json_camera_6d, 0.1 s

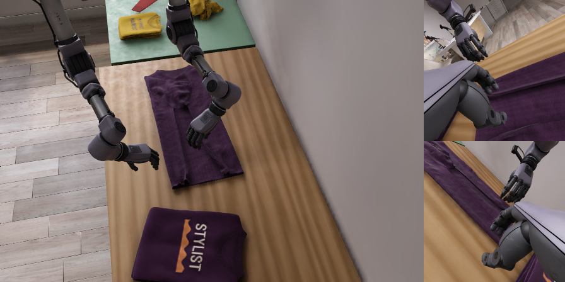R -247 84 1617, 10 62 78, 87 -43 23, 46, tips 15 16 124, 23 78 125, 5 78 125, -13 77 122, -35 78 110. L -49 -8 1698, -7 70 71, 82 -36 44, 46, tips 15 -16 124, 23 -77 125, 5 -77 125, -14 -77 121, -35 -78 109. Base. Camera 1370, 0 -66 -75
{"right": {"position": [-0.247, 0.084, 1.617], "rotation": [-0.481, -0.657, 0.581, 0.871, -0.433, 0.232], "gripper": 0.046, "thumb": [0.015, 0.016, 0.124], "index": [0.023, 0.078, 0.125], "middle": [0.005, 0.078, 0.125], "ring": [-0.013, 0.077, 0.122], "little": [-0.035, 0.078, 0.110]}, "left": {"position": [-0.049, -0.008, 1.698], "rotation": [-0.561, -0.616, 0.553, 0.824, -0.357, 0.440], "gripper": 0.046, "thumb": [0.015, -0.016, 0.124], "index": [0.023, -0.077, 0.125], "middle": [0.005, -0.077, 0.125], "ring": [-0.014, -0.077, 0.121], "little": [-0.035, -0.078, 0.109]}, "base": [0.000, 0.000, 0.000]}

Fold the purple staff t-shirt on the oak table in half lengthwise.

{"right": {"position": [-0.247, 0.085, 1.617], "rotation": [-0.482, -0.657, 0.580, 0.871, -0.432, 0.234], "gripper": 0.047, "thumb": [0.015, 0.016, 0.124], "index": [0.023, 0.078, 0.125], "middle": [0.005, 0.078, 0.126], "ring": [-0.014, 0.077, 0.122], "little": [-0.035, 0.078, 0.110]}, "left": {"position": [-0.050, -0.008, 1.698], "rotation": [-0.562, -0.616, 0.553, 0.824, -0.355, 0.442], "gripper": 0.046, "thumb": [0.015, -0.017, 0.124], "index": [0.023, -0.078, 0.126], "middle": [0.005, -0.077, 0.125], "ring": [-0.014, -0.077, 0.121], "little": [-0.034, -0.078, 0.109]}, "base": [0.022, 0.058, -0.073]}
